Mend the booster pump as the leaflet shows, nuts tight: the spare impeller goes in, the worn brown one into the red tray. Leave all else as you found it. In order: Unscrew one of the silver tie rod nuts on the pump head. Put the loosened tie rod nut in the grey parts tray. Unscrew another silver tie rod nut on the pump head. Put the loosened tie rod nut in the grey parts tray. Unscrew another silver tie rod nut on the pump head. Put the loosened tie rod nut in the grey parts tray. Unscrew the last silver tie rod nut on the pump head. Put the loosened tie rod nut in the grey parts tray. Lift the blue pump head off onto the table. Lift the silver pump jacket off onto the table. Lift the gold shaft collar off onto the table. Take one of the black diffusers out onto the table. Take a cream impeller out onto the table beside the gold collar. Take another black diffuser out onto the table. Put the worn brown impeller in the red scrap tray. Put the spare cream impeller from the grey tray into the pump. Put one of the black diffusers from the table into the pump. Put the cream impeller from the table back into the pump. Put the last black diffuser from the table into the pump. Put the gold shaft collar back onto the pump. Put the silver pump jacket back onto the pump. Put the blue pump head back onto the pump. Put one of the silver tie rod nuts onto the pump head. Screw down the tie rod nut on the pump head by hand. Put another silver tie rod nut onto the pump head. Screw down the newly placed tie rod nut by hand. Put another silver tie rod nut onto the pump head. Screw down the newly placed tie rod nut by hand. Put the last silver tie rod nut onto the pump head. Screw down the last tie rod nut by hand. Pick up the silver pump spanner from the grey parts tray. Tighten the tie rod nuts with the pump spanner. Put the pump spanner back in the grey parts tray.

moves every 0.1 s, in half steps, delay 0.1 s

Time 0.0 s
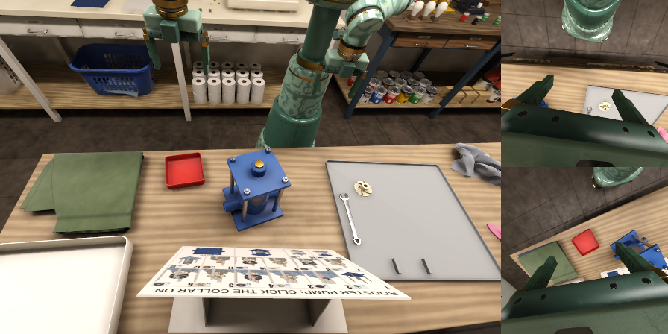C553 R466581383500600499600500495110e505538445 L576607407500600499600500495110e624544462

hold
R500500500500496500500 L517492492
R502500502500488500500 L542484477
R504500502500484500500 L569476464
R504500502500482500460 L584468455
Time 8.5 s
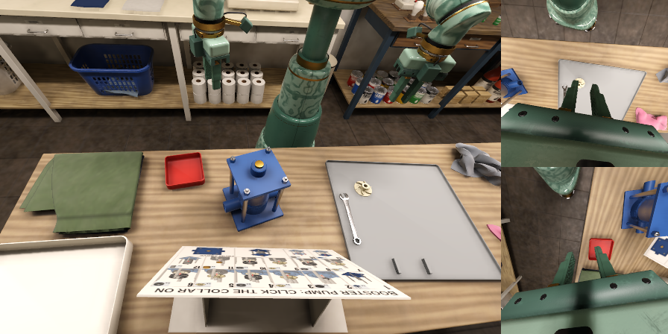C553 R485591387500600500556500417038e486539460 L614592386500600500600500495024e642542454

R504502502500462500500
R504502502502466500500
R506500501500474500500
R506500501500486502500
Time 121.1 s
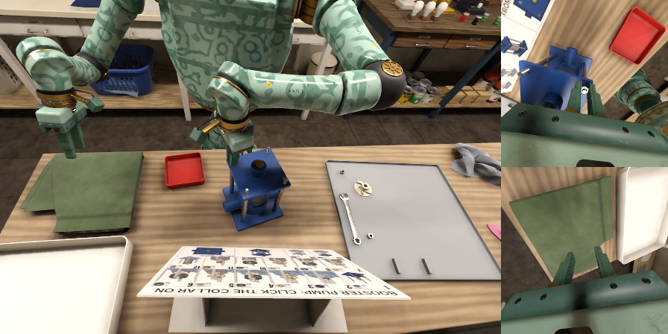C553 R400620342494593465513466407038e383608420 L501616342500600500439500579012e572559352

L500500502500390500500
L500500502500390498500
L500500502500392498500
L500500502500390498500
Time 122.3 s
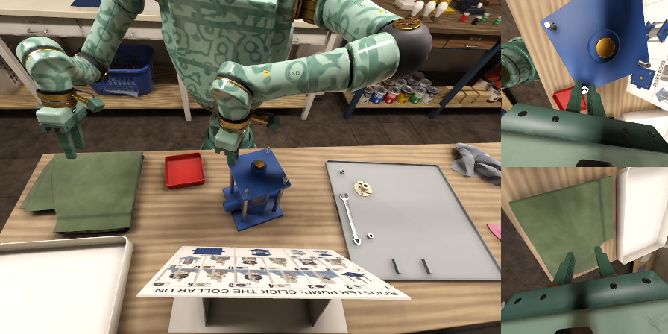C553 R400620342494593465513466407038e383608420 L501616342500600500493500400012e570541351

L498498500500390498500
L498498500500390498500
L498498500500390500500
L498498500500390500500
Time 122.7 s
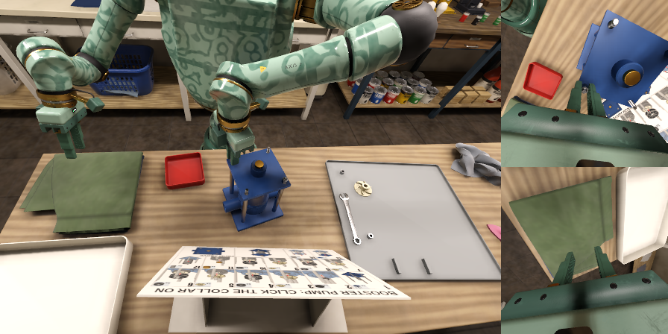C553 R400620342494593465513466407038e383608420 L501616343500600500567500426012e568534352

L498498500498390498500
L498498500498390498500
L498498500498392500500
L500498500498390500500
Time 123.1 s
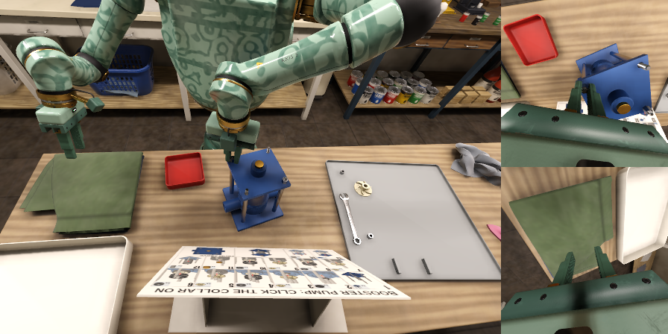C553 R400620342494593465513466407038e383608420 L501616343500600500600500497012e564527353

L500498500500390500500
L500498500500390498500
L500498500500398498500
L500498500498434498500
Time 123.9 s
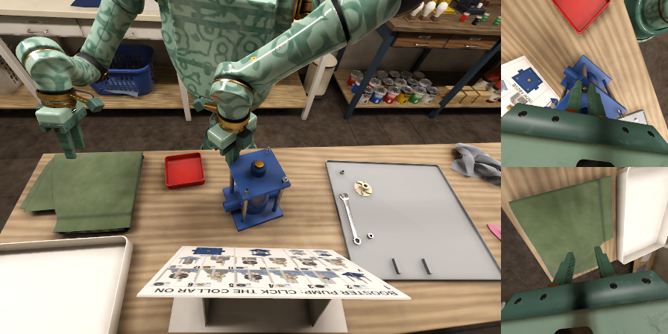C553 R399620342494593465513466407038e383608420 L501616343500600500565500576012e558519355

L500498500500500500515
L500498500500500500509
hold
hold
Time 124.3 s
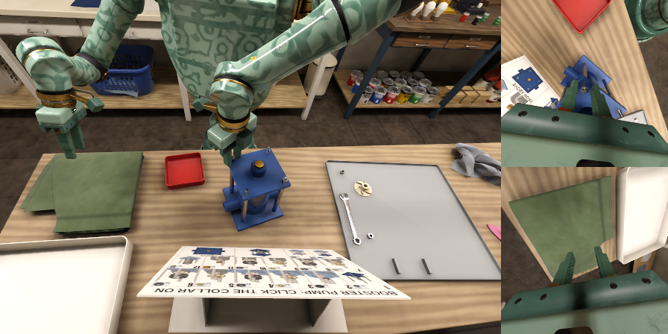C553 R399620342494593465513466407038e383608420 L501615342500600500565500576021e558519355

L502500502500508500500
L500500502500546500500
L500500502500586500500
L500500500500606500500
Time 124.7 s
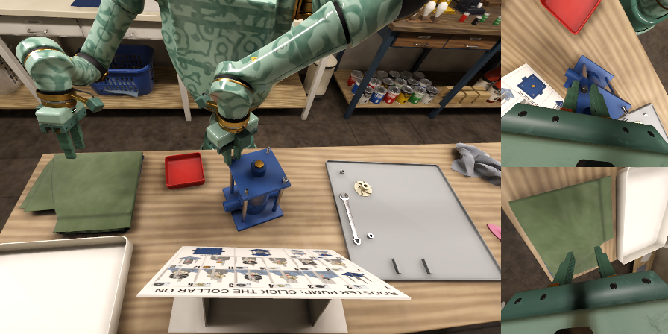C553 R399620342494593465513466407038e383608420 L501615343500600500585500552021e561522354

L500500500500610500500
L500500500500610500500
L500500502502610500500
L502500502502610500500
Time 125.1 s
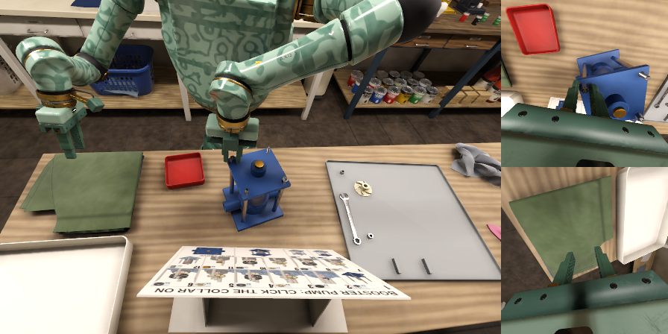C553 R399620342494593465513466407038e383608420 L501615343500600500597500475021e565529352

L502500500500610502500
L500500500500610502500
L500500502500610500500
L500500500500610500500
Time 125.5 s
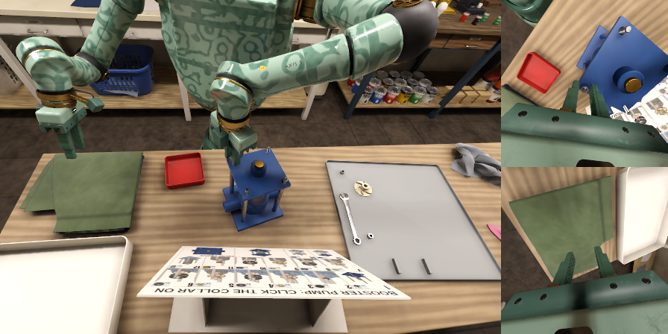C553 R400620342494593465513466407038e383608420 L501615342500600500548500413021e569537351

L500500500500608500500
L500500500500610500500
L500500500500610500500
L500500500500610500500
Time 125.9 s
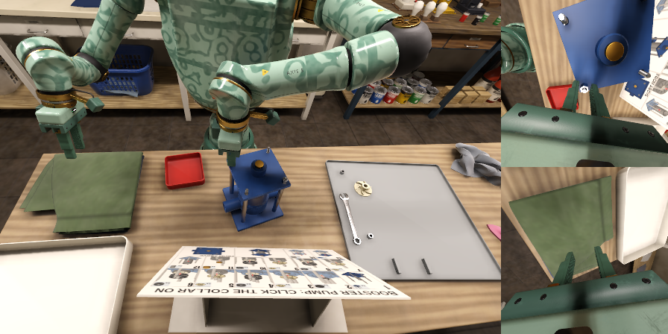C553 R399620342494593465513466407038e383608420 L501615342500600500471500404021e570543351

L500500502500610500500
L500500502502610502500
L500500502502610502500
L500500500500610500500
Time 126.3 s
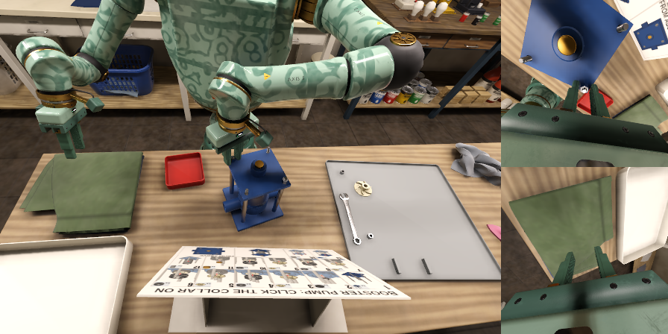C553 R399620342494593465513466407038e383608420 L501616342500600501411500455021e572549351

L500498500498610500500
L500498500500610502500
L500500500502610502500
L500500502500610500500
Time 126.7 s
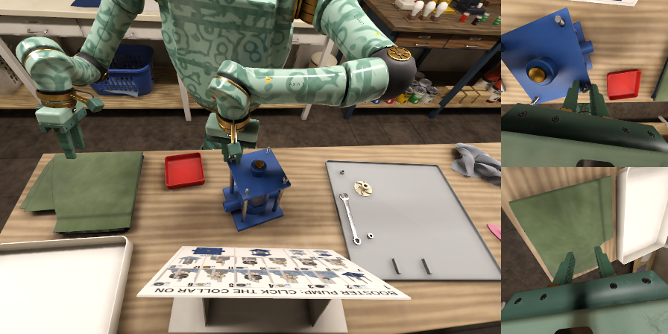C553 R399620342494593465513466407038e383608420 L501615342500600500406500533021e572555352

L500500502500610500500
L500500502500610502500
L500500500500602502500
L500500500500564500500
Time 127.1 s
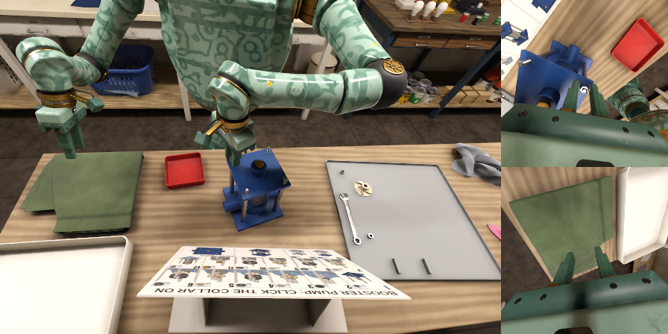C553 R399620342494593465513466407038e383608420 L501615342500600500457500590021e573561353

L498500500500524500500
hold
L500498502500500500479
L502498502
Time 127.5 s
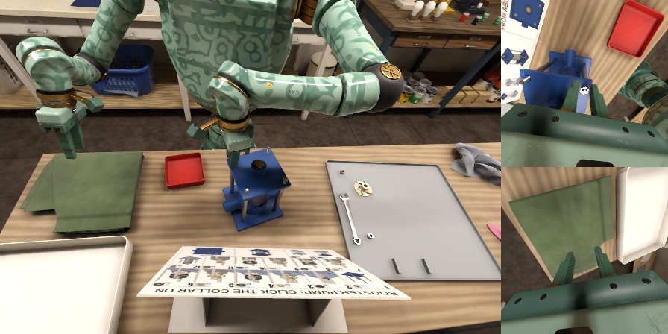C553 R399620342494593465513466407038e383608420 L501615342500600500467500594016e572562353

hold
hold
L502500500500492500500
L502500500500454500500
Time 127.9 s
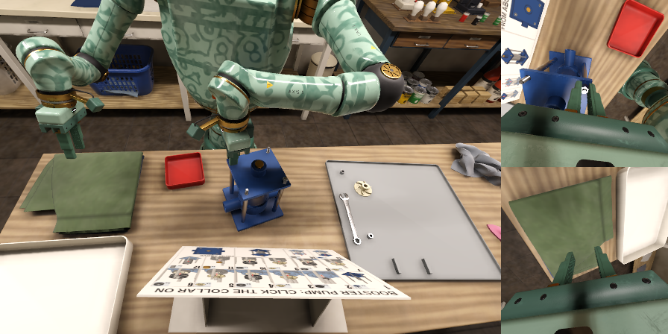C553 R399620342494593465513466407038e383608420 L501615342500600500465500594012e572562353

L502500500500414500500
L500500502500394500500
L500500502500390498500
L500500502500388498500
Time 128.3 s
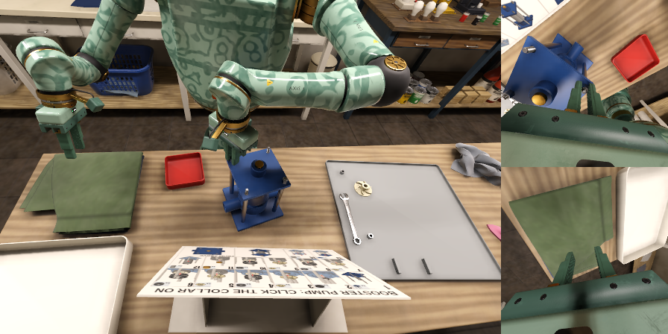C553 R400620342494593465513466407038e383608420 L501615342500600500413500550012e572556352

L500500502500390498500
L500500502500390498500
L500500502500390498500
L500500502500390498500
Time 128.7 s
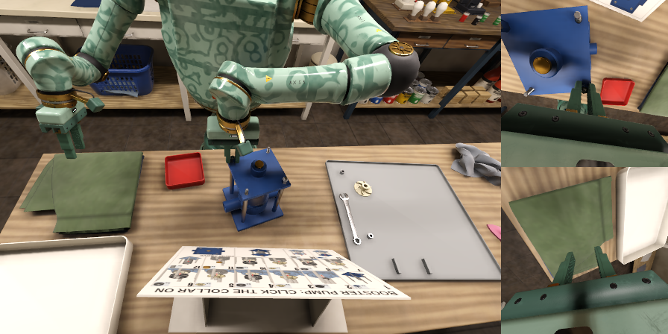C553 R400620342494593465513466407038e383608420 L501615342500600500404500472012e572550351

L498500502500390498500
L498500502500390498500
L498498502500390500500
L498498502500390500500
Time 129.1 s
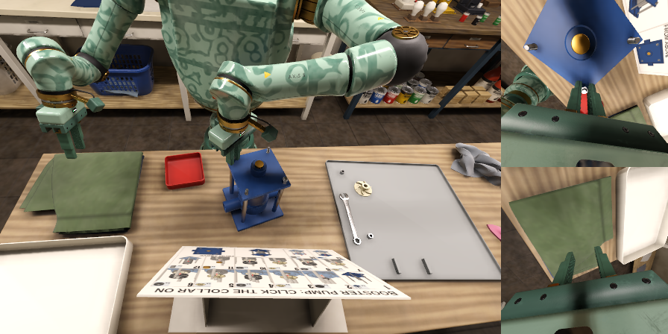C553 R400620342494593465513466407038e383608420 L501615342500600500454500411012e571544351

L498498502500390498500
L498498502500390498500
L498498500500390498500
L498498500500390500500
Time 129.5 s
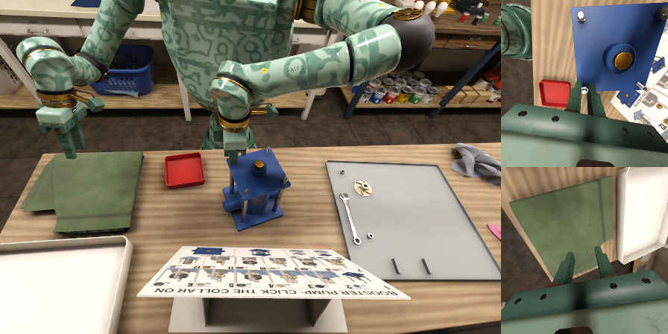C553 R400620342494593465513466407038e383608420 L501615342500600500532500405012e569537351

L498498500500390500500
L498498500498390500500
L498498500498388498500
L498498500500390498500
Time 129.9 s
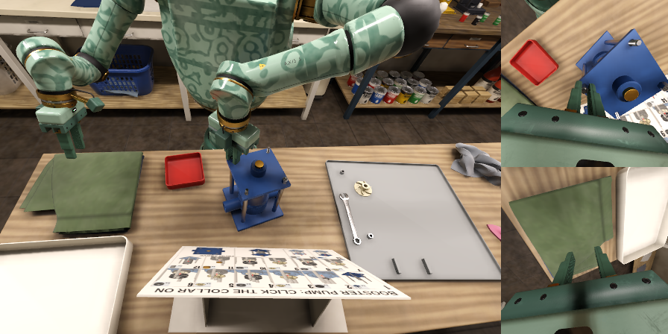C553 R400620342494593465513466407038e383608420 L501615343500600500591500458012e566531352

L498498500500390500500
L500498500498390500500
L500498500498390498500
L500498500500390498500
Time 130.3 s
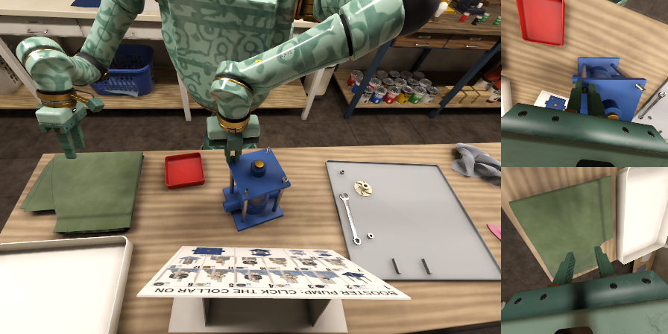C553 R399620342494593465513466407038e383608420 L501615343500600500593500536012e562523353

L500498500500398498500
L500498500498434498500
hold
L502498500500496500500
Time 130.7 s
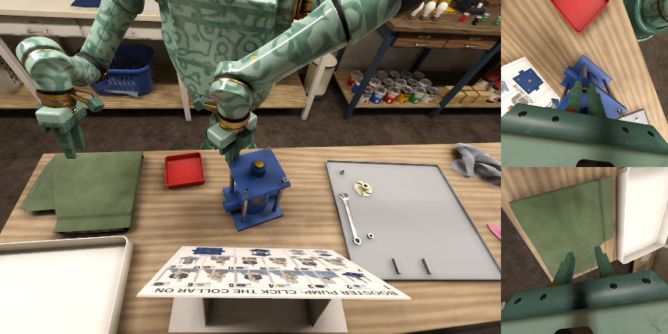C553 R399620342494593465513466407038e383608420 L501615343500600500565500576012e558519355

hold
hold
L502498500500502500515
L502498500500502500509
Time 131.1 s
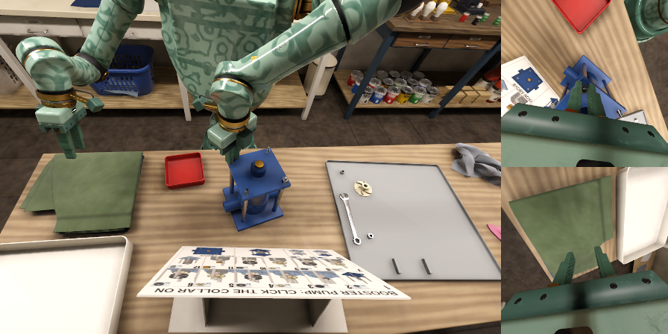C553 R399620342494593465513466407038e383608420 L501615343500600500565500576014e559519355

hold
hold
L498500502500506500500
L498500502500544500500
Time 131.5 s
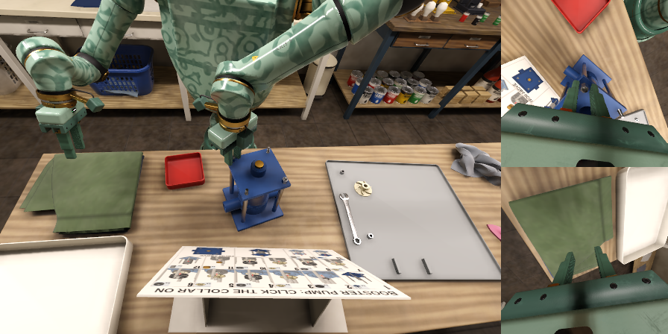C553 R399620342494593465513466407038e383608420 L501615343500600500566500575021e559519355

L500500500500586500500
L502500500500606500500
L502500500500610500500
L500500502500610500500
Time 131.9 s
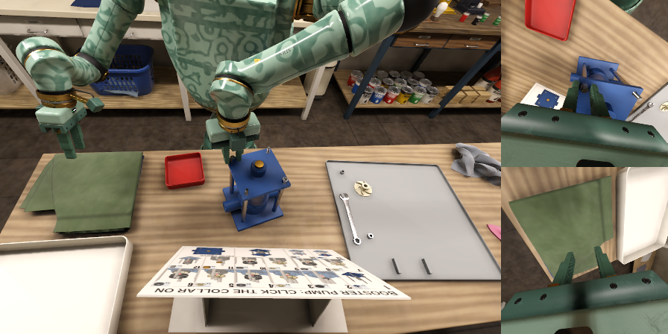C553 R400620342494593465513466407038e383608420 L501615342500600500599500515021e563526353

L500500500500610500500
L500500500502610500500
L500500500502610500500
L500500502500610500500
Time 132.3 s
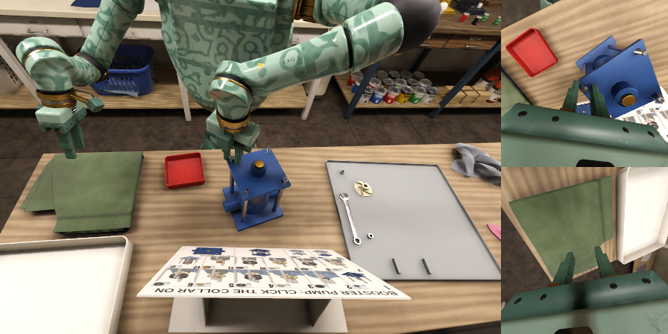C553 R399620342494593465513466407038e383608420 L501615342500600500579500439021e567533352

L500500502500610502500
L500500502500610502500
L500500500500610500500
L500500500500610500500
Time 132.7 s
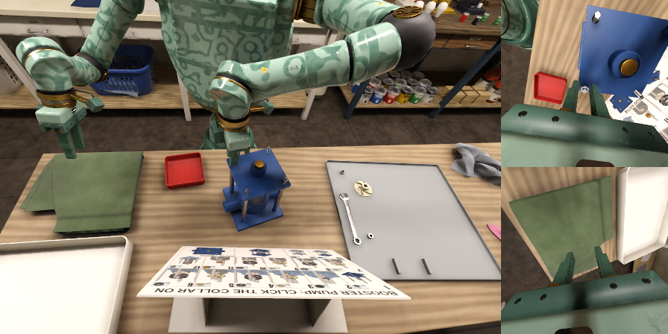C553 R400620342494593465513466407038e383608420 L501615342500600500511500401021e570540351

L500500500500610500500
L500500500500610500500
L500500502500610500500
L500500502500610502500
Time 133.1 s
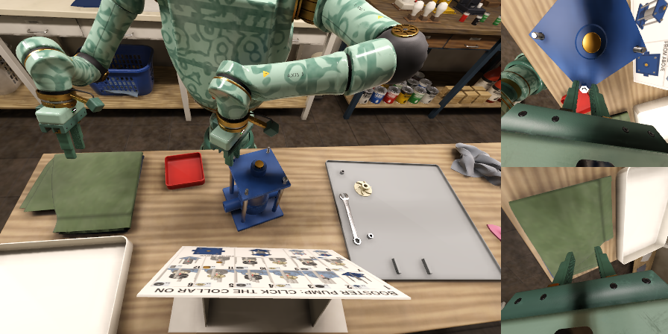C553 R399620342494593465513466407038e383608420 L501615342500600500435500424021e571546351

L500498500500610502500
L500498500500610500500
L500500500500610500500
L500500502500610500500
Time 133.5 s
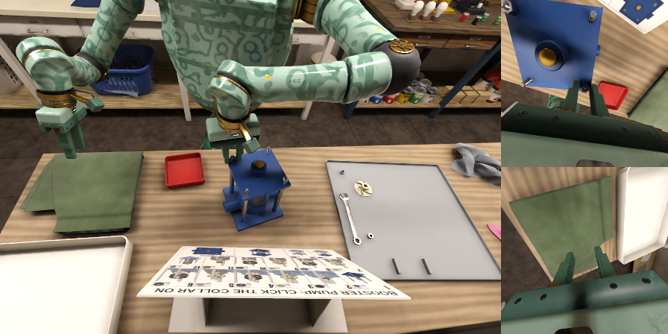C553 R399620342494593465513466407038e383608420 L501615342500600500400500494021e572552352

L500500500500610500500
L500500500502610502500
L500500502502610502500
L500500502500610502500
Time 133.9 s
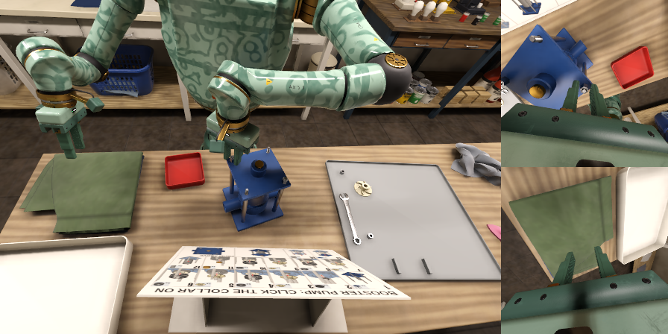C553 R399620342494593465513466407038e383608420 L501615342500600501426500568021e573558352

L500500500500602500500
L500500500500566500500
hold
hold
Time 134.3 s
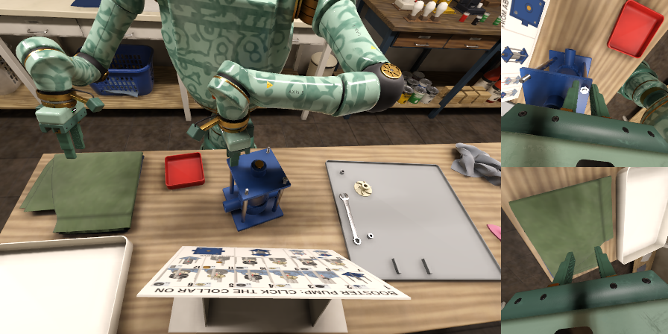C553 R399620342494593465513466407038e383608420 L501615342500600500467500594021e572562353

L500498502500500500479
hold
L500500500
hold
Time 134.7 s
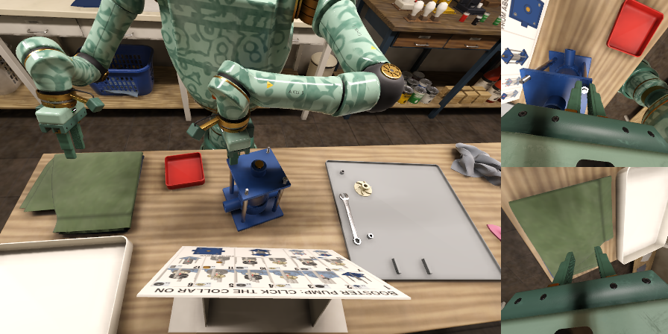C553 R400620342494593465513466407038e383608420 L501615342500600500467500594012e572562353

L500500500500492500500
L500500500498454500500
L500500500498414500500
L500500500500394500500
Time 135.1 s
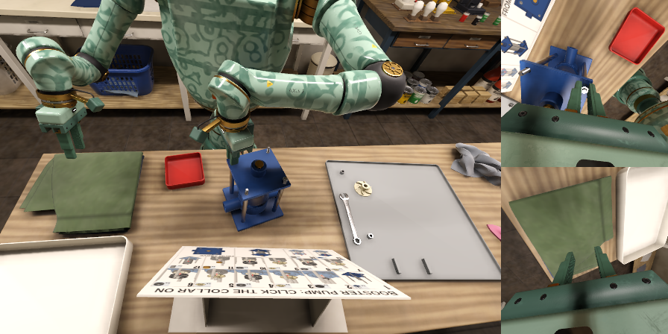C553 R400620342494593465513466407038e383608420 L501615342500600500439500579012e573560352

L500500500500392498500
L500500502500390498500
L500500502500390500500
L500500502500390500500
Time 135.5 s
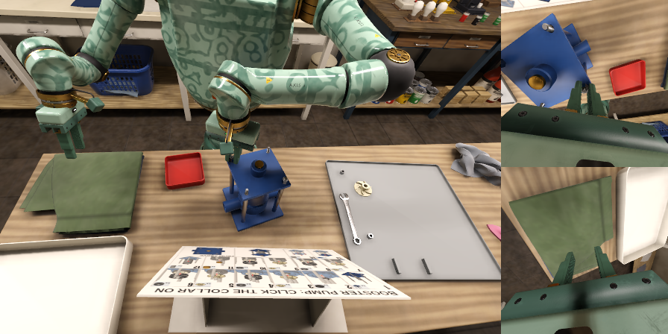C553 R400620342494593465513466407038e383608420 L501615342500600500401500511012e572553352

L500498502500390498500
L500498502500390498500
L498498502500392498500
L498498502500390498500
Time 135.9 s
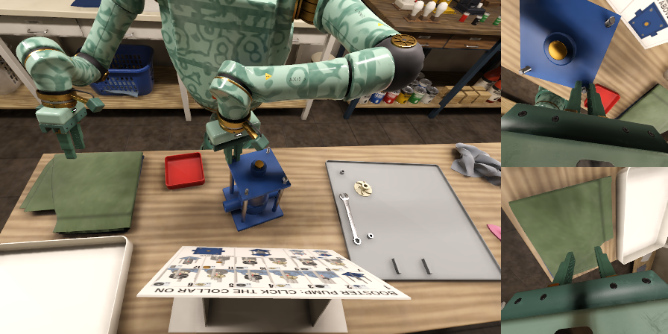C553 R400620342494593465513466407038e383608420 L501615342500600500423500437012e572547351

L498498502500390498500
L498498502500390498500
L498498502500390498500
L498498502500390498500
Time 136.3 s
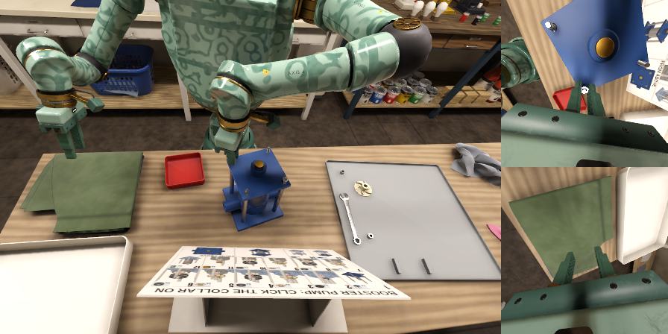C553 R400620342494593465513466407038e383608420 L501615342500600500493500400012e570540351

L498498500500390500500
L498498500500390500500
L498498500498390498500
L498498500498390498500
